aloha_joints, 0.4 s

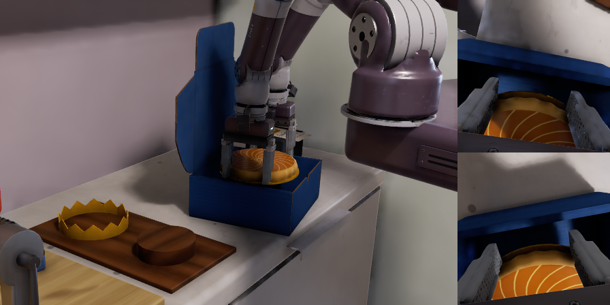R joints -7 67 4 77 -5 33 -101, 545 -137 109, 1 -5 -100, -92 -38 1, 80. L joints -23 61 10 83 -4 29 -40, 476 22 106, -2 5 -100, 92 39 0, 80. Torso joints 945. Base. Camera -370 951 555, 66 -68 -30, -71 -70 4
[-0.401, 1.059, 0.169, 1.447, -0.074, 0.500, -0.701, 0.85, -0.130, 1.165, 0.062, 1.337, -0.085, 0.577, -1.765, 0.85, 0.945, 0.000, 0.000, 0.000]

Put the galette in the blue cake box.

[-0.398, 1.209, 0.179, 1.327, -0.066, 0.443, -0.712, 0.84, -0.133, 1.316, 0.072, 1.215, -0.074, 0.535, -1.770, 0.84, 0.945, 0.000, 0.000, 0.000]
